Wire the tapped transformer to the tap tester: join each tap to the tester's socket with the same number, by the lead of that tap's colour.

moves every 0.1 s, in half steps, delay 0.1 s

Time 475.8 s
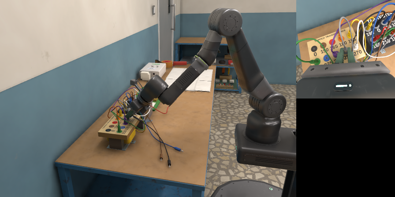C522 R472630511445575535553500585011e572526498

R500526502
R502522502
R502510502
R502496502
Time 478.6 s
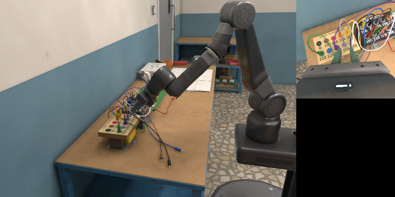C522 R482619508446576535553498585026e585518497

R562486563511476471500
R554500576514470462500
R546508579515468458500
R542512582515466456500
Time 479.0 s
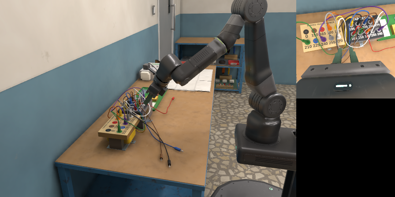C522 R495615520456584532536483592023e596514503

R540512582515464456500
R538512584517464456500
R538514584517466456500
R536516584517466456500
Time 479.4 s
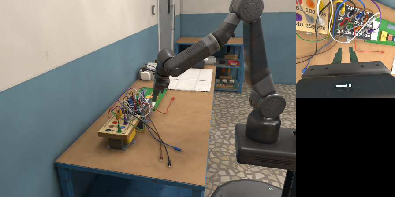C522 R503618535474591532507469595023e594514508

R535516586517464458500
R535516586515464458500
R534516584515466456500
R532516585517466456500
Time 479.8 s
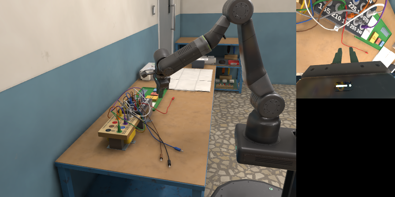C522 R512622556496592540466462586023e587517513

R530516585517464458500
R530516585517464458500
R530518585517464458500
R528520585515464458500
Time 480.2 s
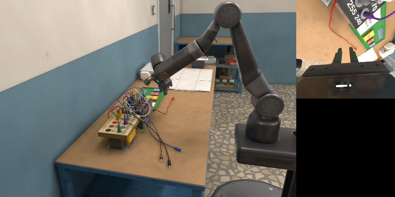C522 R518625574513585551434469568023e579521519

R528522585515466458500
R526524585515466460500
R524526586514468462500
R524532586511476473500
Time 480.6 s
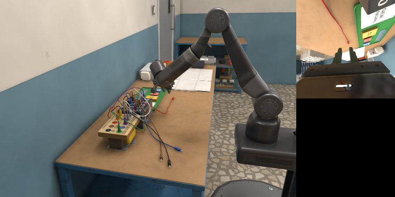C522 R524631593523572565412488545023e571527527

R524540584508484483500
R523544576505492491500
R518542562
R513532541
